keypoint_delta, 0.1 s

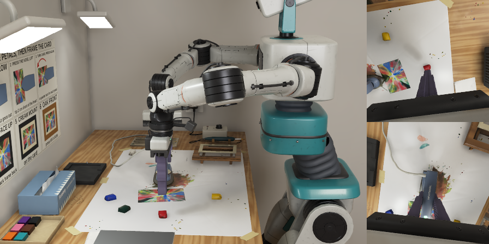R -72 531 1613, 0 100 0, 100 0 3, 29. L -63 534 1334, 0 100 0, -8 0 -100, 0. Base. Camera 617, 0 24 97, 100 1 0

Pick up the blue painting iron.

R501479523529500502470500500 L501501500 B500500500
